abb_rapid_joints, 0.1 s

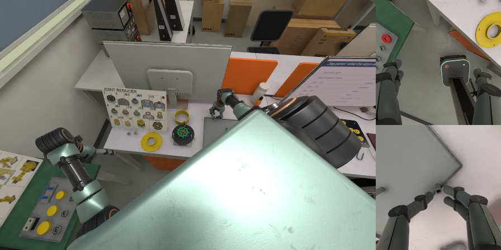R joints 14 33 45 38 -64 -30, 426 -537 53, 6 3 -100, 100 7 6, 18, tips 0 -18 146, 12 17 146, -12 17 147. L joints 17 -6 93 -6 -110 81, 501 199 243, 0 0 -100, -16 -99 0, 126, tips 0 75 145, 12 -74 147, -12 -74 147. Torso joints 892. Base. Camera 106 -42 886, 39 -30 -87, -60 -80 0
T_ROB_R: MoveAbsJ [13.9,32.8,45.3,38.2,-63.9,-29.9], vmax, fine, tool0;
T_ROB_R: g_MoveTo 17.8;
T_ROB_R: Set_thumb [0.0,-17.9,145.8];
T_ROB_R: Set_index [11.5,16.6,146.5];
T_ROB_R: Set_middle [-11.5,17.3,146.7];
T_ROB_L: MoveAbsJ [17.3,-6.5,93.1,-6.5,-110.4,80.5], vmax, fine, tool0;
T_ROB_L: g_MoveTo 126.1;
T_ROB_L: Set_thumb [0.0,75.1,145.4];
T_ROB_L: Set_index [11.5,-74.1,146.5];
T_ROB_L: Set_middle [-11.5,-74.1,146.5];
Set_torso [892.2];
Set_base [0.0,0.0,0.0];

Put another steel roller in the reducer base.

T_ROB_R: MoveAbsJ [15.3,31.9,41.9,37.6,-62.0,-31.3], vmax, fine, tool0;
T_ROB_R: g_MoveTo 17.9;
T_ROB_R: Set_thumb [0.0,-18.0,145.8];
T_ROB_R: Set_index [11.5,15.9,146.4];
T_ROB_R: Set_middle [-11.5,17.4,146.6];
T_ROB_L: MoveAbsJ [17.2,-6.5,93.2,-6.5,-110.5,80.5], vmax, fine, tool0;
Set_base [0.1,0.0,0.0];
